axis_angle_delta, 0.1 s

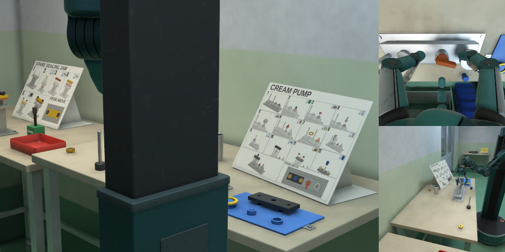R 317 -451 960, 0 0 -100, -88 48 0, 77, tips 0 -47 152, 40 23 152, -40 23 152. Base. Camera -934 682 1397, 72 -66 -22, -67 -74 0

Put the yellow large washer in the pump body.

position: -0.6 -1.7 1.2; rotation: 0.31 0.33 -0.89 1.1; gripper: 8.0; thumb: 0.0 -0.1 0.0; index: 0.1 0.1 0.0; middle: -0.1 0.1 0.0
base: 0.0 0.0 0.0
